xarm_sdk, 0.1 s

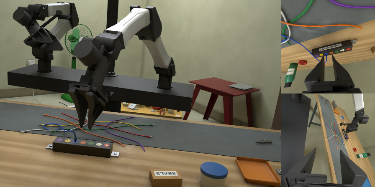R 207 -160 218, 43 72 -55, 87 -16 47, 75. L 622 151 63, 60 -5 -79, 11 99 2, 24. Camera 1364 443 396, -94 -18 -28, -21 97 9
right.set_servo_cartesian([207.4, -160.3, 218.2, 139.3, -43.8, 110.3])
right.set_gripper_position(850)
left.set_servo_cartesian([622.1, 151.1, 62.5, 178.3, 37.3, 172.4])
left.set_gripper_position(276)

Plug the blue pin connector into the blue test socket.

right.set_servo_cartesian([207.3, -160.3, 218.2, 139.3, -43.8, 110.3])
left.set_servo_cartesian([604.8, 152.7, 104.2, 178.8, 39.0, 172.5])
